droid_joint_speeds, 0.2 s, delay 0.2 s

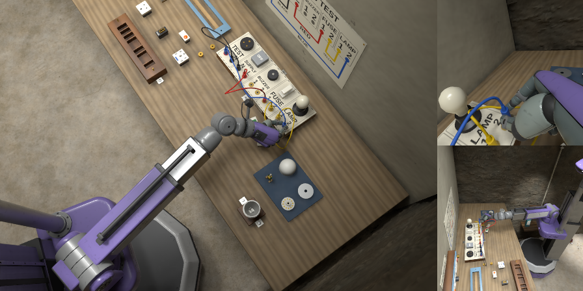R joints -23 94 106 -47 -55 123, 781 195 79, 70 30 -64, 39 -92 -2, 0, tips 14 40 122, 16 63 122, 7 33 72, -8 29 66, -17 31 58. Torso joints 461. Base. Camera 478 -188 1391, 6 29 -96, 93 -37 -6

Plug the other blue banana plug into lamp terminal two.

[0.00, -0.03, 0.002, -0.02, 0.02, 0.03, 1.00, 0.000, 0.000, 0.000, 0.000, 0.000, 0.000, 0.000, 0.000, 0.000, 0.000, 0.000, 0.000, 0.000, 0.000, 0.000, 0.000, 0.000, 0.000, 0.00]
